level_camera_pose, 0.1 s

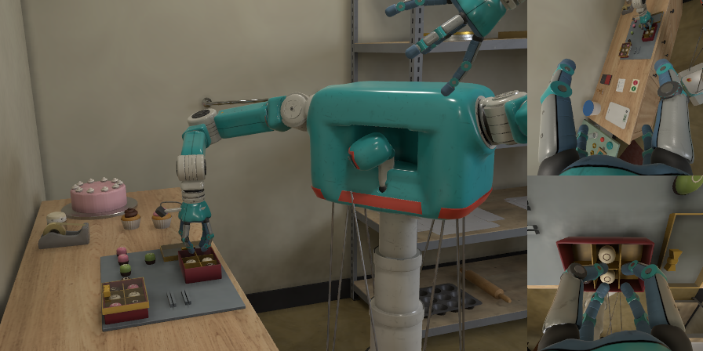R -196 525 1422, 0 100 0, 48 0 88, 30, tips 0 -22 124, 21 0 123, 0 21 123, -21 0 123. L 236 22 878, -75 58 32, 39 -1 92, 126, tips 0 73 123, 73 0 123, 0 -73 123, -73 0 123. Base. Camera 601, -1 23 97, 100 3 0
R451631606500600500548500588030t500500500i500500500m500500500r500500500 L559505469425558532539499592126t500500500i500500500m500500500r500500500 B500500500

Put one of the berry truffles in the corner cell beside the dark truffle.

R439631609500600500548500588034t500498500i503500500m500503500r497500500
